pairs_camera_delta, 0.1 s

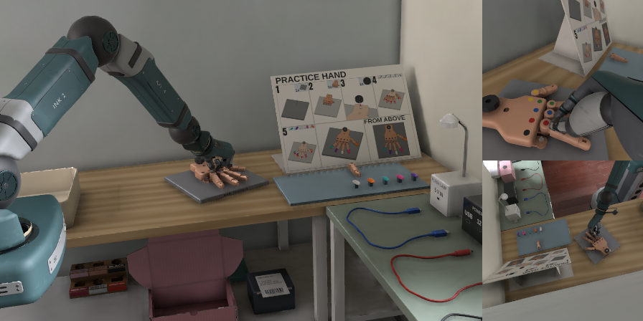R -71 22 1604, -17 62 77, 93 -16 33, 0, tips 16 41 125, 17 56 126, 6 43 74. Base. Camera 591, -6 -94 -32

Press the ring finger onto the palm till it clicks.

position x=-4 y=-4 z=+9 rotation rx=+0.5 ry=+0.0 rz=+0.4 thumb thumb_x=+0 thumb_y=+2 thumb_z=-1 index index_x=+0 index_y=-4 index_z=+0 middle middle_x=+0 middle_y=+0 middle_z=+0 | base forward=+0 left=+0 turn_left=+0.0
